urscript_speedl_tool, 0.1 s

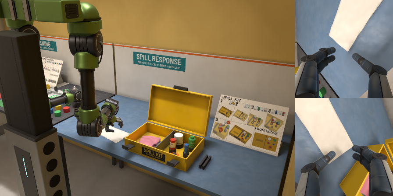R -213 822 1512, 28 78 56, 80 -52 31, 42, tips 0 -30 146, 12 29 147, -12 29 147. L -415 830 1613, 28 81 52, -19 58 -79, 42, tips 0 30 145, 12 -29 147, -12 -29 147. Base. Camera 1736, 0 38 93, 100 1 0

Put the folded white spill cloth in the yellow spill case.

speedl(in_tool([0.041, 0.069, 0.030, 0.12, -0.33, 0.56]), a=5) # right
rq_move(171) # right
set_thumb([0.000, 0.000, 0.000]) # right
set_index([0.000, 0.000, 0.000]) # right
set_middle([0.000, 0.000, 0.000]) # right
speedl(in_tool([0.016, -0.012, -0.004, -0.19, -0.21, -0.47]), a=5) # left
rq_move(170) # left
set_thumb([0.000, 0.000, 0.000]) # left
set_index([0.000, 0.000, 0.000]) # left
set_middle([0.000, 0.000, 0.000]) # left
set_base([0.000, 0.000, 0.00])
